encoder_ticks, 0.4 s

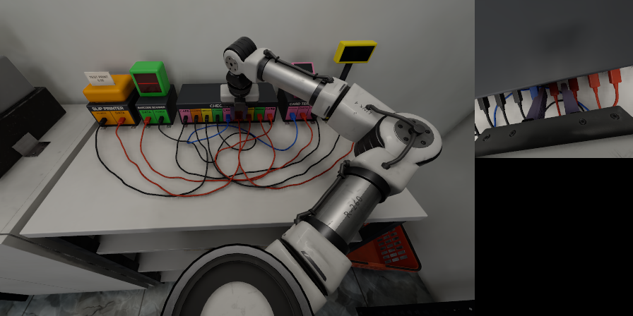R joints 55 103 -78 105 93 -86 49, 779 -6 54, 29 1 -96, 4 -100 0, 29. Torso joints 626. Base. Head 0 49. Camera 248 0 429, 66 0 -75, 0 -100 0
2677,3225,1155,3238,3109,1068,2603,29,626,0,0,2048,2047,2601

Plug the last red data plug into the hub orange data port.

2712,3246,1209,3280,3149,1033,2620,36,626,0,0,2048,2047,2600
